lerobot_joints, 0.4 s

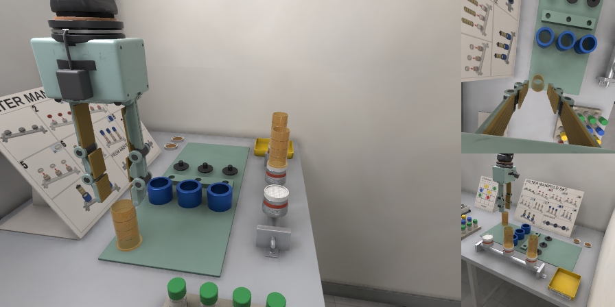R joints 7 43 99 0 38 83, 827 -95 134, 0 0 -100, -100 -1 0, 55. Torso joints 147. Camera 581 267 389, 13 -90 -43, -99 -15 2
{"j1.pos": 6.7, "j2.pos": 43.4, "j3.pos": 98.7, "j4.pos": -0.1, "j5.pos": 37.9, "j6.pos": 82.9, "grip.pos": 31, "t1.pos": 147.0}

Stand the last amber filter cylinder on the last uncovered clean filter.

{"j1.pos": 6.7, "j2.pos": 45.5, "j3.pos": 99.1, "j4.pos": -0.1, "j5.pos": 35.4, "j6.pos": 82.9, "grip.pos": 31, "t1.pos": 147.0}
